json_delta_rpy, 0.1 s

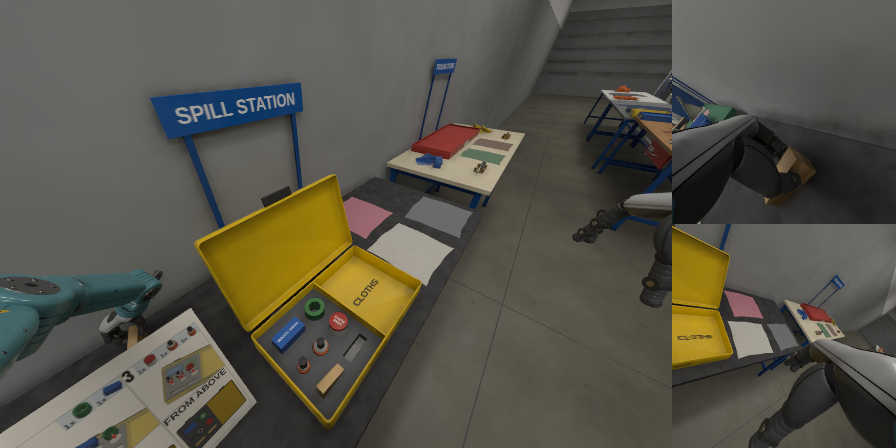R 400 -334 469, 0 0 -100, 100 0 0, 96, tips 15 -12 123, 21 106 124, 4 106 125. L 340 662 39, 0 0 -100, 53 -85 0, 18, tips 15 -30 125, 20 -63 126, 4 -63 126. Base. Camera 114 15 702, 79 14 -60, 17 -99 0

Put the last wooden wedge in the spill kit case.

{"left": {"position": {"x": 0.0, "y": 0.0, "z": 7.0}, "grip": 0.04}}
